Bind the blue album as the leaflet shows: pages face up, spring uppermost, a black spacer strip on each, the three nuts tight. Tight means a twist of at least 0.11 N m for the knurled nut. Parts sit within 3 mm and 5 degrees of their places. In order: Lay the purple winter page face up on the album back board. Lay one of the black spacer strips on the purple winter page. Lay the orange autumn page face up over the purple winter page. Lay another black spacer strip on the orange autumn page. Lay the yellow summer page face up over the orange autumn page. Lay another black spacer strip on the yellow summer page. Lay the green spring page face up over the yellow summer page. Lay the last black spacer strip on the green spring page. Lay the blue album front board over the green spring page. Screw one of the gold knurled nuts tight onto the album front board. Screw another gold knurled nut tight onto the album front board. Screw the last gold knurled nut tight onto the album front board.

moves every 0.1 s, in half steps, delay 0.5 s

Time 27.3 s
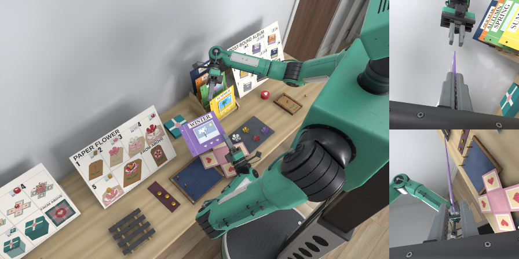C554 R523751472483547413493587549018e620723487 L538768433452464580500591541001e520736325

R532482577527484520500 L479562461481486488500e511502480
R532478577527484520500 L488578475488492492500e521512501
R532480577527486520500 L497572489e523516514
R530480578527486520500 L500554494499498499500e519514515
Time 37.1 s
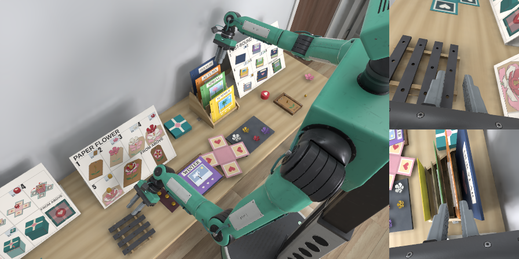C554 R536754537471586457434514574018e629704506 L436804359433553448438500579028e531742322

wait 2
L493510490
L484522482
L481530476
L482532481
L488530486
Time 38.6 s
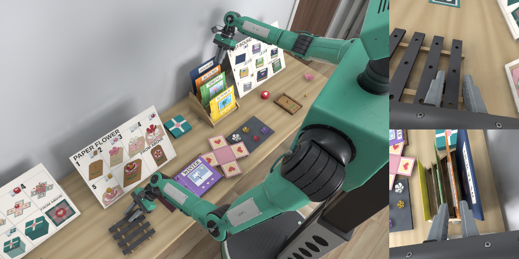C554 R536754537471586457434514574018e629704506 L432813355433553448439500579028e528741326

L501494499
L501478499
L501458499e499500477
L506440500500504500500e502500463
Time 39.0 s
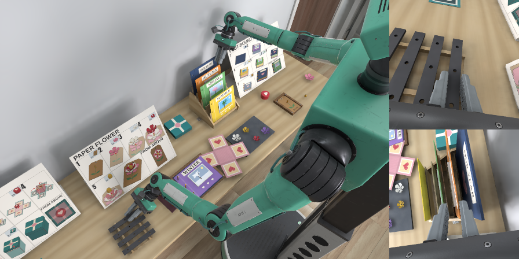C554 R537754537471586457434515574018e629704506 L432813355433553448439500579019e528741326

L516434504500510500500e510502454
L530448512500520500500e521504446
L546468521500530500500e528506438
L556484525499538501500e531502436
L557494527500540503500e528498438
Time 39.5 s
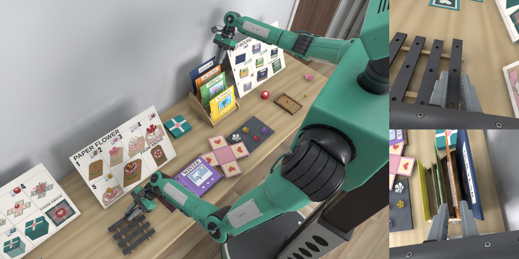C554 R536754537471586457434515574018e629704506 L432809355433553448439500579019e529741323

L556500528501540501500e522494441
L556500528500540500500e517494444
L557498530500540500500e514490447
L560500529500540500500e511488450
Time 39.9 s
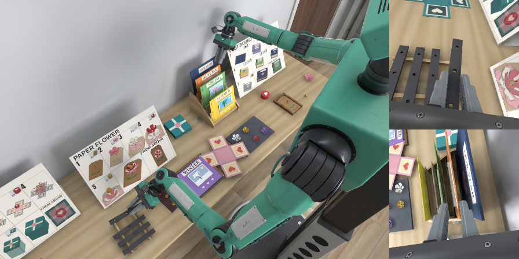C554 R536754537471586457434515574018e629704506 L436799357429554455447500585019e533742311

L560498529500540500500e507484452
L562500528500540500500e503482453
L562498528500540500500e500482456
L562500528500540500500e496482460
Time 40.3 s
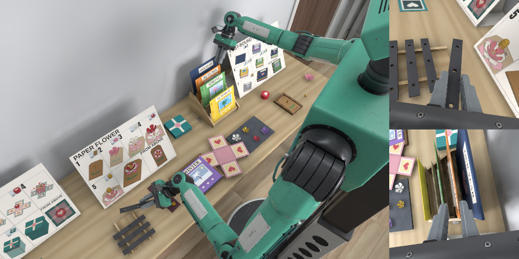C554 R537754537471586457434515574018e629704506 L448798363419553477473500596019e539741298

L562500528500540500500e493480463
L560498529501538501500e492480468
L562498528500538500500
L564498528500540500500
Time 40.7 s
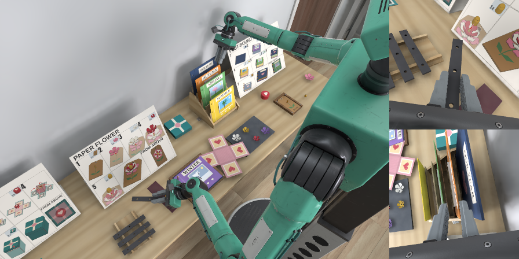C554 R537754537471586457434515574018e629704506 L462798371416554504505500600019e541738287

L563498527500540500500
L566500527501540499500
L566500527500540500500
L562500525500538500500
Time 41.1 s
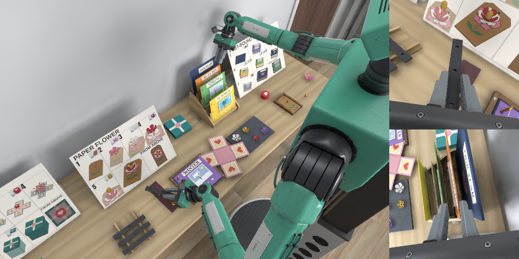C554 R536754537471586457434515574018e629704506 L474798377420553528533500594019e540734279

L546510519500528500500
L526518511500516500500
L513516504e499504507
Le496500504
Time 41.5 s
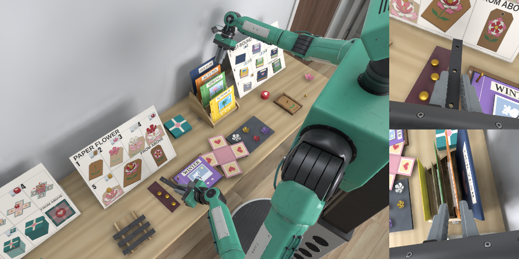C554 R537754537471586457434514574018e629704506 L487798384431554549558500581019e539730273

L500500497
hold
hold
hold
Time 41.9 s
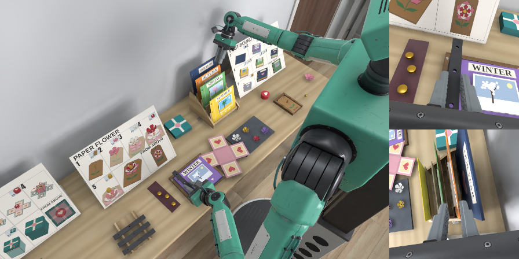C554 R536754537471586457434514574018e629704506 L497800388443554562574500568019e537728272

L500506497500502500500
L500512497
hold
L501502499
hold
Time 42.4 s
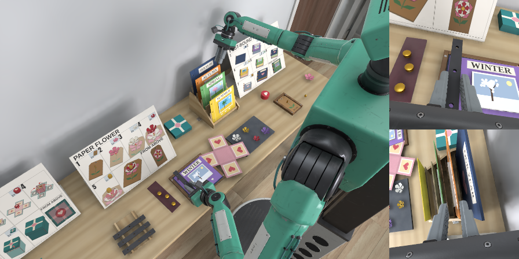C554 R536754537471586457434514574018e629704506 L497801388443554562574500567019e537728272

hold
L501502499
L500504500
L500508500
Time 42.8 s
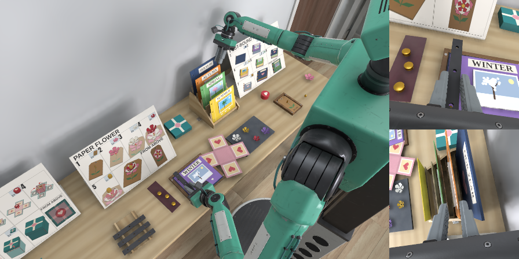C554 R536754537471586457434515574018e629704506 L497803388444554563575500567019e538729273

L501512499
L501514499
L501514499
L501506499
L501502499
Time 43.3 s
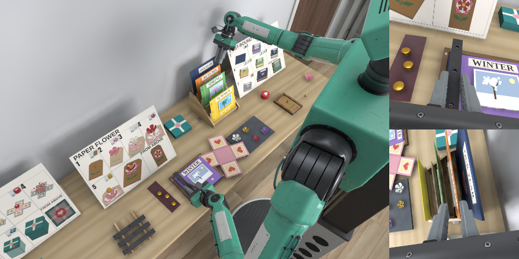C554 R536754537471586457434514574018e629704506 L497804388444554563574500567019e538729273

hold
hold
R496514493 L501510499
R488530489501500501500 L501520499
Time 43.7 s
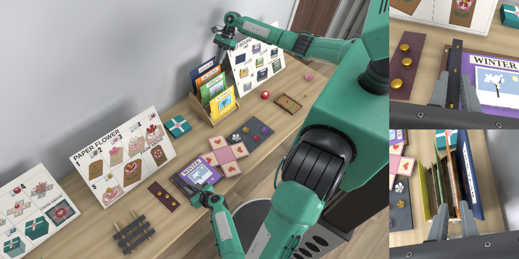C554 R537754537471586457434514574018e629704506 L497807388444554563575500567019e539730274

R485540483 L501526499
R487538482 L501522499
R492532479 L501514499
R499520477 L503504500500500500510
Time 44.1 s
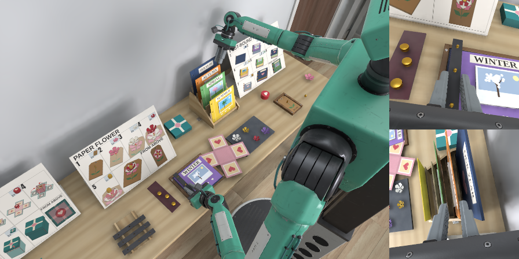C554 R536754537471586457434514574018e629704506 L497807388444554563574500567019e539731274

R511508477e510518490
R515498478e518516492
R512496484
R506496494
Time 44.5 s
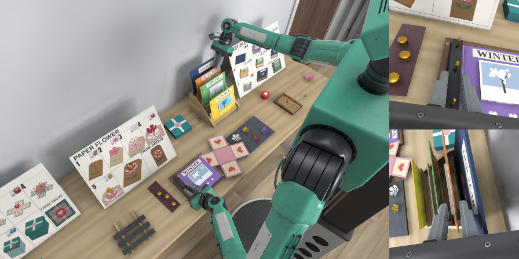C554 R533762534471586458434514574018e626706504 L497812388444554563574500567019e542733276

hold
R501498499500500500482
hold
hold
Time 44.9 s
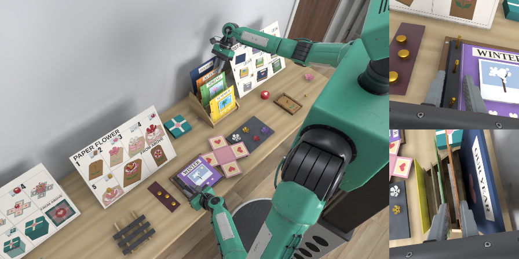C554 R535764530471586458434514574018e629709502 L497812388444554563574500567029e542733277

hold
L501496499
L501480496
L506460494
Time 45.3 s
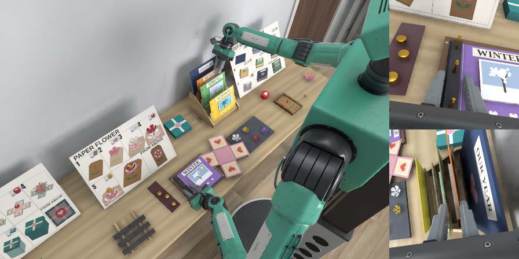C554 R535764529471586458434514574008e630710502 L497812388444554563574500567029e542733277

L514442497500502508500e482480478
R501494499 L521438501499504516500
R500480500 L530450506498504526500
R497460503 L537468513498506534500
R496438504 L543480519498506537500
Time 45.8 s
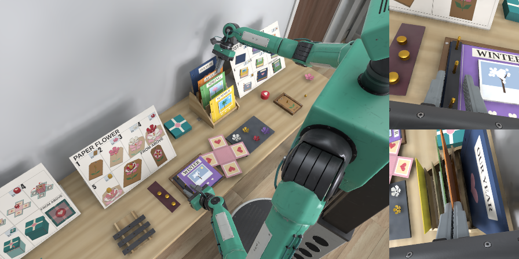C554 R535764529471586458434514574001e630710502 L497811388444554563574500567029e542732276

R497420506 L540480519497506538500
R495402509 L541482517497506538500
R492392509 L541482517497506538500
R490386507e479462519 L540480519498506537500
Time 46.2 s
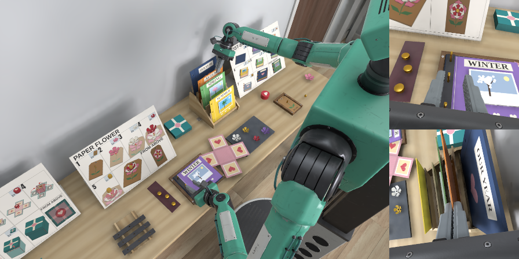C554 R535763529471586458434514574001e630709503 L501800388440549563575509565029e541730272

R492394503499500499500e475466515 L540480519498506537500
R488418478491502495500 L542480520497508538500
R487452449484506488500 L542478523497508538497
R485496423477510481500 L539476523498506537500
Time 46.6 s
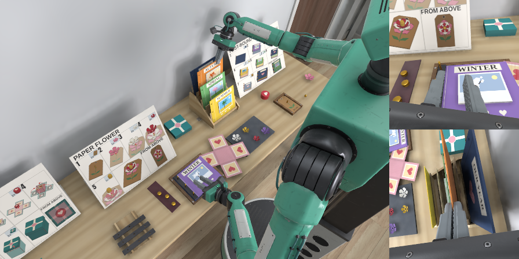C554 R534748531471586458434514574001e630704506 L509796393432533565573531561029e549734275

R485528406474514478500e483522483 L540476524498506537500
R483546399472514477500e487524482 L540478524498506537500
R485548400472514477500 L540478527497506538500
R485546400472514477500 L540476527498508537500
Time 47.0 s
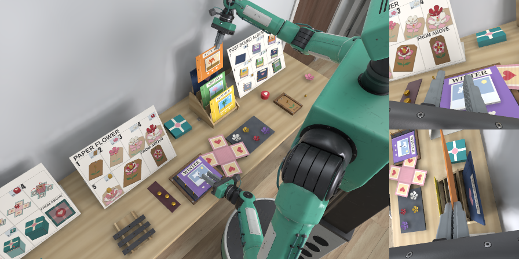C554 R532727531472585456435516574001e626697510 L518792397428516568565551556029e554738279

R484548397471514475500 L539476529497508538500
R483544399472514477500 L538476530497506538500
R483544399472514477500 L539476531498506537500
R485544400472512477500 L539474531498506537500e491510533
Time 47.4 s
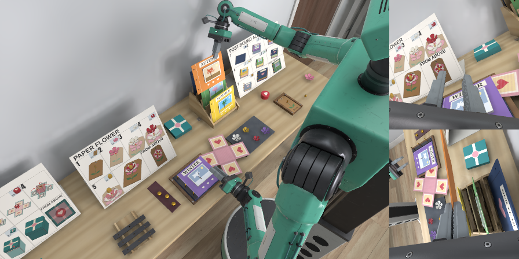C554 R528730514480580444446539575001e623701507 L526787403430498571551569552026e556741284

R483544401471512478500 L538476530497506538500
R482546400471514478500 L539476531497508538500
R483544401474514478500 L539476529497508535500
R485540408475512479500e482540447 L533480523498506528500
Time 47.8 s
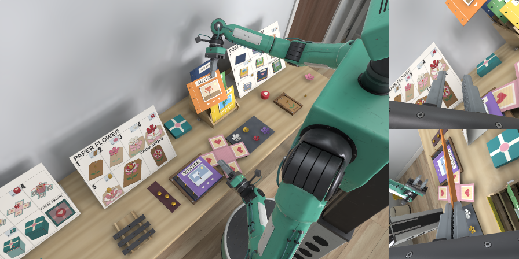C554 R525740493487571430462561569001e620709500 L534782409436481575532582548026e557743291

R485534420478512482500 L523486516498504520500
R488526439484508485500 L512492508499502510500
R493518458488506489500
R498506479
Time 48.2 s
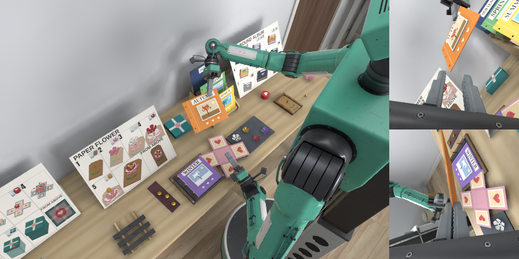C554 R522750472491557418480579557001e616718491 L542778416447467578511589545026e556745297

hold
hold
hold
hold
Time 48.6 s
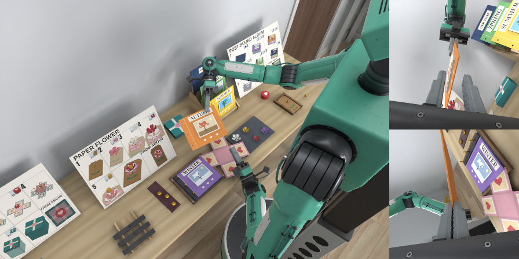C554 R519757457491546412495588546001e613725481 L546775420455461580499590543026e555746300

hold
R503498500
hold
R503498500
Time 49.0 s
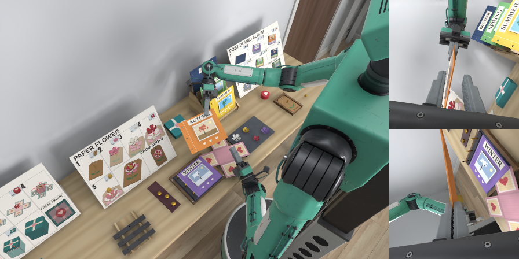C554 R518759453491543410499590543001e613726480 L547775420455461580499590543026e555746300

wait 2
Le483498509
Le455496518
Le434492529
Le429490534
L501498499e430488542
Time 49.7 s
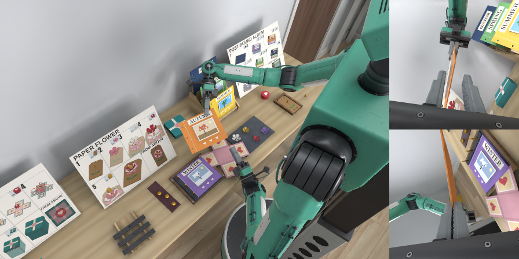C554 R519759453491543410499590543001e613726480 L547775420455461580499590543026e555746300

L503498500e433488544
Le436486550
Le441484554
Le445480558
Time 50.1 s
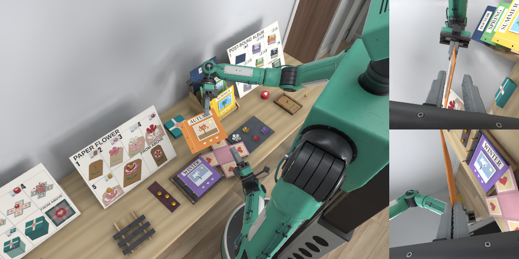C554 R519759453491543410499590543001e613726480 L547775420455461580499590543026e548745303

Le451480561
L503498500e454478566
Le457478569
Le462476572
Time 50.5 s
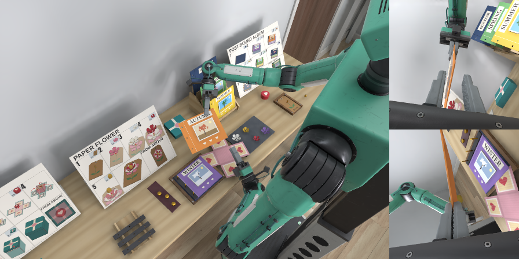C554 R519759453491543410499590543001e613726480 L547775420455461580499590543026e534742311

Le468476574
L501498499e479480557
Le492490529
hold
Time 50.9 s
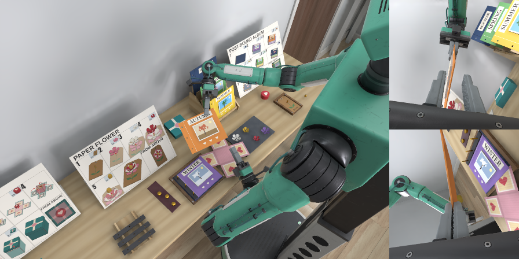C554 R519759453491543410499590543001e613726480 L547775420455461580499590543026e523738323

hold
hold
L493492513e498500493
L485484527e498502487
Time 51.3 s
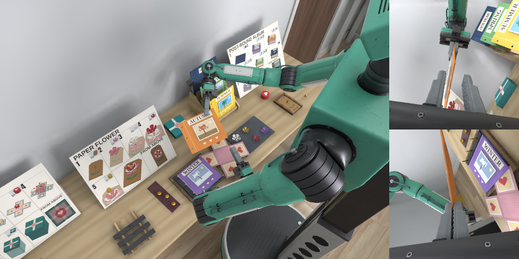C554 R519759453491543410499590543001e613726480 L546775421455461580498590543026e516733337

L478478540e500502483
L477476544e497500492
L477476544
L477476542
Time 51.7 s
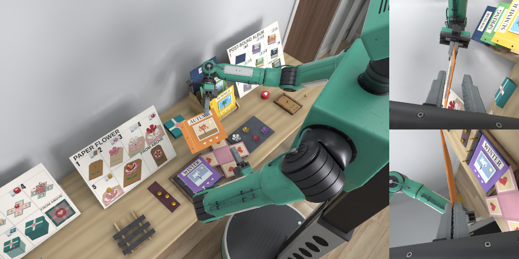C554 R519759453491543410499590543001e614726480 L547775420455461580499590543026e516733338

L480478539
L485484530
L491490516
hold
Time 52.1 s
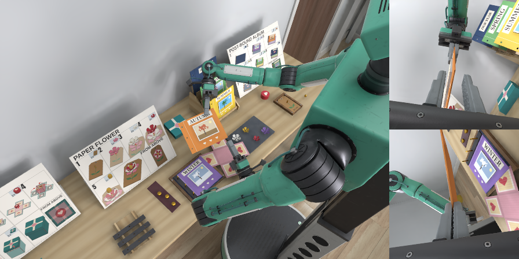C554 R519759453491543410499590543001e613726480 L543772427455461580499590543026e516733335

L503498497
L503498497500500500474
hold
hold
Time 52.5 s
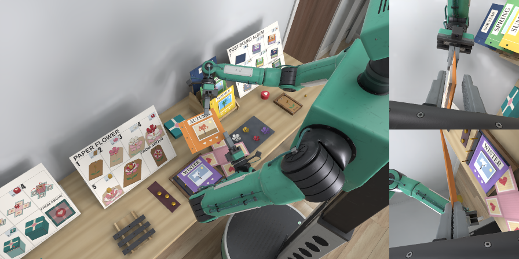C554 R518759453491543410499590543001e613726480 L538767436455461580499590543026e514731338

hold
hold
hold
hold
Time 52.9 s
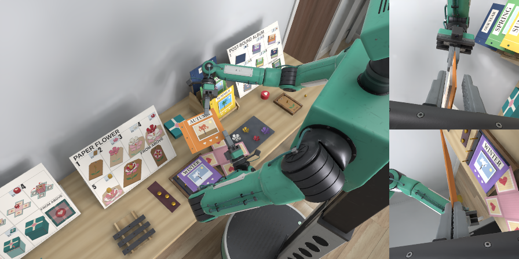C554 R519759453491543410499590543001e614726480 L537766437455461580499590543022e513731338

hold
R501498499500500500523
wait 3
R501496501
R503488517
R507480537500500500493
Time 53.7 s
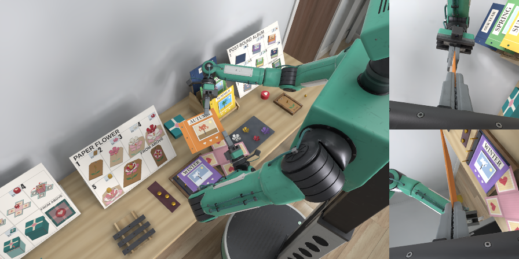C554 R519759453491543410499590543001e614726480 L537767437455461580499590543001e513731338

R513472559501500501500
R520468574503498506500 L503500497
R538476580509496514500 L504504484499498499500
R554490576516494521500 L505508469496496496500e497500483
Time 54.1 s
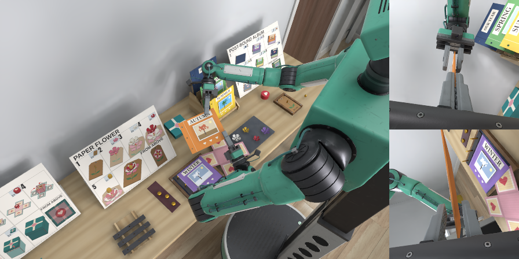C554 R519758454491543410499590543024e613726480 L537767437455461580499590543001e513731338

R567500572522494526500 L503516450488492492500e494500469
R571504570523492530500 L500520436483488489500e492500454
R573508566523492530500 L494522431478486488500e493500444
R571508567523492530500 L485522434476484485500e493496444
